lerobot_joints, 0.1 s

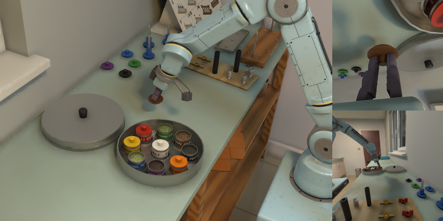R joints 7 25 17 108 -30 34 15, 593 47 107, 34 -1 -94, 0 100 -1, 14. Torso joints 432. Camera 77 1107 920, 33 -73 -59, -89 -44 5
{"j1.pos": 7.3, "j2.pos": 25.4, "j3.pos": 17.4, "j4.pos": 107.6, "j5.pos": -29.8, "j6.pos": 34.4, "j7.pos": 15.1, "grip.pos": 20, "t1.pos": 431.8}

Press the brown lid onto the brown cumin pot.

{"j1.pos": 2.9, "j2.pos": 19.9, "j3.pos": 16.1, "j4.pos": 116.4, "j5.pos": -29.8, "j6.pos": 30.5, "j7.pos": 21.8, "grip.pos": 1, "t1.pos": 431.8}
